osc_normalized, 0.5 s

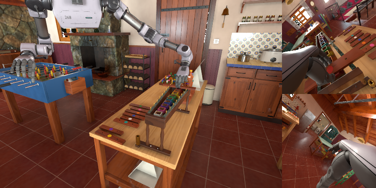R 329 -279 370, 50 -3 -87, 87 9 49, 96, tips 15 -12 123, 26 105 124, 5 106 125, -16 106 122, -40 102 103. L 368 591 223, 0 -1 -100, -65 76 -1, 29, tips 15 -25 124, 22 -69 126, 5 -69 125, -12 -43 55, -28 -40 51. Base. Camera 1204 -38 574, -86 35 -38, 38 93 -1

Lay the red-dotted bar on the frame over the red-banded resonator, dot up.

[0.000, 0.000, 0.000, 0.000, 0.000, 0.000, -1.00, 0.000, 0.000, 0.000, 0.000, 0.000, 0.000, 0.000, 0.000, 0.000, 0.000, 0.000, 0.000, 0.000, 0.000, 0.000, 0.000, 0.001, -0.022, 0.000, 0.000, 0.000, 0.36, -0.012, 0.111, 0.028, 0.006, -0.068, 0.014, 0.000, -0.046, 0.017, 0.000, 0.000, 0.000, 0.000, 0.000, 0.000, 0.000, 0.000, 0.000]
